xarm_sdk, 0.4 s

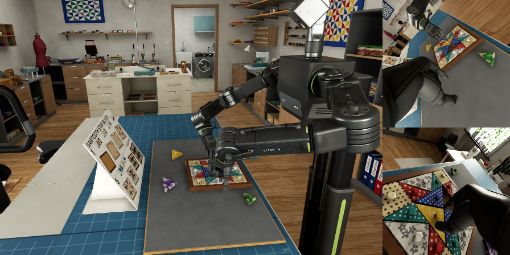R 432 -35 55, -2 2 -100, -29 96 2, 19, tips 12 16 104, 13 57 106, 6 37 56, -9 34 51, -18 34 46. L 464 289 141, 0 0 -100, -6 100 0, 24, tips 12 -14 105, 13 -64 105, 5 -37 62, -8 -34 56, -18 -33 50. Base. Camera 636 1031 597, -9 -94 -33, -99 10 -2
right.set_servo_cartesian([432.1, -34.5, 54.9, 178.6, -0.8, -163.0])
right.set_gripper_position(196)
right.move_thumb(12.4, 16.0, 104.4)
right.move_index(13.1, 57.4, 105.6)
right.move_middle(5.7, 37.0, 56.3)
right.move_ring(-8.7, 34.2, 50.8)
right.move_little(-18.1, 33.6, 45.6)
left.set_servo_cartesian([463.6, 289.0, 140.6, 180.0, 0.1, -176.3])
left.set_gripper_position(254)
left.move_thumb(12.2, -13.8, 104.7)
left.move_index(12.7, -64.4, 105.3)
left.move_middle(5.2, -36.5, 62.2)
left.move_ring(-8.3, -33.8, 55.7)
left.move_little(-17.9, -32.6, 50.2)
base.move(0.0, 0.0, 0.0)

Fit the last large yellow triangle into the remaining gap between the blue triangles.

right.set_servo_cartesian([479.0, -87.9, 69.6, 179.2, -0.7, -177.3])
right.set_gripper_position(254)
right.move_thumb(12.3, 13.8, 104.3)
right.move_index(12.7, 65.4, 105.0)
right.move_middle(5.6, 37.0, 62.1)
right.move_ring(-8.7, 34.9, 53.6)
right.move_little(-18.1, 33.6, 46.9)
left.set_servo_cartesian([463.8, 288.8, 140.6, 180.0, 0.1, -176.3])
left.set_gripper_position(258)
left.move_index(12.6, -64.1, 105.3)
left.move_middle(5.2, -36.8, 61.8)
left.move_ring(-8.3, -33.7, 54.8)
left.move_little(-17.7, -32.7, 50.3)
base.move(0.1, 0.0, 0.0)
